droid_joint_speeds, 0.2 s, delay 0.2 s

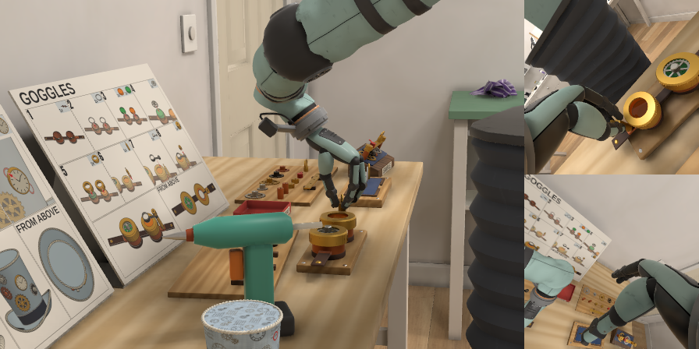R joints 123 43 -92 116 -124 89 -104, 405 1 406, 0 0 -100, 100 0 0, 81, tips 13 -10 103, 18 89 104, 3 90 105. L joints 58 25 -71 70 133 -107 -78, 376 66 64, 1 -1 -100, 95 30 0, 3, tips 14 -32 105, 21 -47 105, 5 -48 105. Torso joints 363. Camera -214 1082 374, 57 -79 -22, -81 -58 -3

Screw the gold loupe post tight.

[0.00, 0.00, 0.00, 0.00, 0.00, 0.00, 0.00, 0.00, 0.000, 0.000, 0.000, 0.000, 0.000, 0.000, 0.000, 0.000, 0.000, 0.17, -0.32, -0.30, 0.05, -0.13, -0.87, -0.87, 1.00, 0.000, 0.000, 0.000, 0.000, 0.000, 0.000, 0.000, 0.000, 0.000, 0.000]
